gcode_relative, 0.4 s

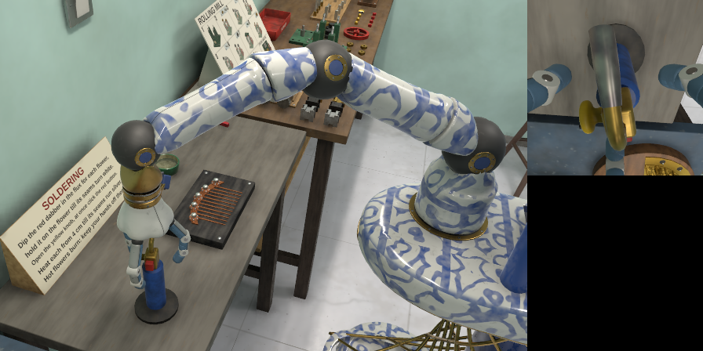R 572 327 128, -1 0 -100, -91 42 1, 79, tips 0 -47 147, 41 24 147, -41 24 146. Base. Camera 239 884 821, 19 -77 -61, -96 -29 6

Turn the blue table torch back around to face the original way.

G91 G1 X0.7 Y-0.5 Z65.2 A0.0 B0.0 C0.0 S78.1
